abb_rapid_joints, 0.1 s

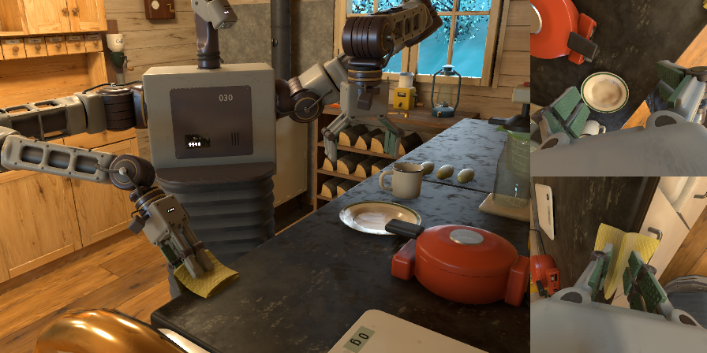R joints 90 57 -100 129 57 -44 130, 522 -50 917, 48 50 -72, -51 -51 -69, 27. L joints -17 126 32 116 126 -85 40, 457 294 1106, 0 0 -100, 0 -100 0, 112. Torso joints 277. Camera 1309 7 1383, -94 10 -34, 12 99 -3
T_ROB_R: MoveAbsJ [89.6,56.7,-100.1,128.8,57.1,-44.5,129.7], vmax, fine, tool0;
T_ROB_R: g_MoveTo 27.4;
T_ROB_L: MoveAbsJ [-16.6,126.2,32.5,115.8,125.9,-84.8,39.8], vmax, fine, tool0;
T_ROB_L: g_MoveTo 112.0;
Set_torso [277.1];

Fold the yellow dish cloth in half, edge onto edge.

T_ROB_R: MoveAbsJ [91.0,57.8,-98.2,129.9,59.2,-45.1,129.0], vmax, fine, tool0;
T_ROB_R: g_MoveTo 20.6;
